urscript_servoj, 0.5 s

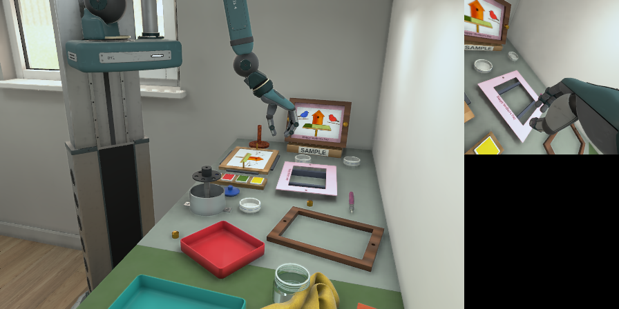R joints -54 53 116 -25 -1, 350 418 189, 0 -2 -100, 59 81 -1, 22, tips 15 28 125, 24 66 125, 6 65 125. Torso joints 882. Base. Camera 1197 -312 507, -79 51 -34, 54 84 0
servoj([-0.9349, 0.9252, 2.0253, -0.4406, -0.0133])
rq_move(196)
set_thumb([0.015, 0.028, 0.125])
set_index([0.024, 0.066, 0.125])
set_middle([0.006, 0.065, 0.125])
set_torso([0.882])
set_base([0.000, 0.000, 0.0000])

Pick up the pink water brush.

servoj([-0.9356, 0.9165, 2.0279, -0.4343, -0.0127])
set_middle([0.006, 0.066, 0.125])
set_torso([0.831])
